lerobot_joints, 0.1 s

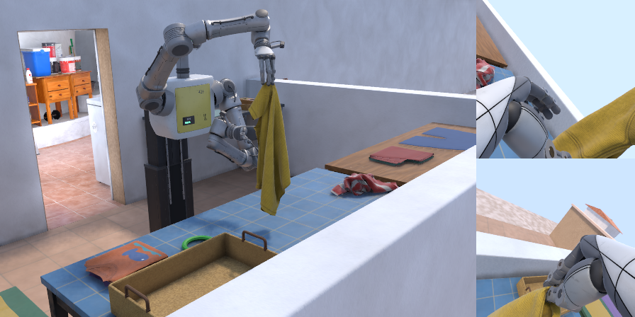R joints 127 40 -92 72 -103 101 -90, 682 -85 591, 20 -18 -96, 72 -65 27, 0, tips 17 41 135, 26 54 136, 9 55 137, -11 51 132. L joints 28 6 -60 120 -54 -97 140, 551 -19 334, 87 -46 -17, -48 -88 -3, 59, tips 12 -13 134, 25 -88 135, 7 -89 135, -11 -89 132. Torso joints 782. Base. Camera 1850 -1432 810, -68 68 -28, 71 70 -3
{"right_j1.pos": 127.5, "right_j2.pos": 40.0, "right_j3.pos": -92.2, "right_j4.pos": 71.8, "right_j5.pos": -102.9, "right_j6.pos": 101.5, "right_j7.pos": -90.4, "right_grip.pos": 0, "right_thumb_x.pos": 16.9, "right_thumb_y.pos": 40.8, "right_thumb_z.pos": 135.0, "right_index_x.pos": 25.6, "right_index_y.pos": 53.8, "right_index_z.pos": 135.6, "right_middle_x.pos": 9.3, "right_middle_y.pos": 54.8, "right_middle_z.pos": 137.1, "right_ring_x.pos": -11.0, "right_ring_y.pos": 50.8, "right_ring_z.pos": 131.6, "left_j1.pos": 28.3, "left_j2.pos": 5.6, "left_j3.pos": -59.7, "left_j4.pos": 120.0, "left_j5.pos": -53.5, "left_j6.pos": -96.7, "left_j7.pos": 139.7, "left_grip.pos": 57, "left_thumb_x.pos": 12.4, "left_thumb_y.pos": -12.9, "left_thumb_z.pos": 133.9, "left_index_x.pos": 24.8, "left_index_y.pos": -88.4, "left_index_z.pos": 135.4, "left_middle_x.pos": 6.9, "left_middle_y.pos": -88.6, "left_middle_z.pos": 134.9, "left_ring_x.pos": -11.2, "left_ring_y.pos": -89.1, "left_ring_z.pos": 131.5, "t1.pos": 782.1, "forward.pos": 0.0, "left.pos": 0.0, "turn_left.pos": 0.0}

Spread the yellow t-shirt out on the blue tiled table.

{"right_j1.pos": 127.5, "right_j2.pos": 40.0, "right_j3.pos": -92.2, "right_j4.pos": 71.9, "right_j5.pos": -102.9, "right_j6.pos": 101.5, "right_j7.pos": -90.3, "right_grip.pos": 0, "right_thumb_x.pos": 22.3, "right_thumb_y.pos": 81.0, "right_thumb_z.pos": 113.7, "right_index_x.pos": 18.4, "right_index_y.pos": 31.2, "right_index_z.pos": 123.8, "right_middle_x.pos": 4.9, "right_middle_y.pos": 39.9, "right_middle_z.pos": 128.9, "right_ring_x.pos": -11.0, "right_ring_y.pos": 50.8, "right_ring_z.pos": 131.6, "left_j1.pos": 28.5, "left_j2.pos": 0.3, "left_j3.pos": -61.6, "left_j4.pos": 111.8, "left_j5.pos": -61.6, "left_j6.pos": -100.6, "left_j7.pos": 145.2, "left_grip.pos": 58, "left_thumb_x.pos": 12.2, "left_thumb_y.pos": -12.6, "left_thumb_z.pos": 133.9, "left_index_x.pos": 24.8, "left_index_y.pos": -88.5, "left_index_z.pos": 135.4, "left_middle_x.pos": 6.9, "left_middle_y.pos": -88.7, "left_middle_z.pos": 134.9, "left_ring_x.pos": -11.2, "left_ring_y.pos": -89.3, "left_ring_z.pos": 131.6, "t1.pos": 782.3, "forward.pos": 0.0, "left.pos": 0.1, "turn_left.pos": 0.0}
